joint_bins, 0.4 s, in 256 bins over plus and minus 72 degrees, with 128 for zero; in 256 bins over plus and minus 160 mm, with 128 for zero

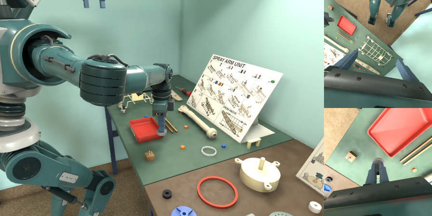R joints 93 98 -106 119 -97 79 -101, 308 -448 75, 1 -1 -100, 84 55 0, 9. L joints 141 3 -92 66 -42 110 -109, 348 -28 494, 0 2 -100, -1 100 2, 110. Torso joints 391. Base. Camera -197 -894 466, 68 60 -42, 66 -75 0

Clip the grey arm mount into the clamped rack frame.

128 129 128 128 128 128 128 0 128 128 128 128 128 128 128 255 128 193 168 128
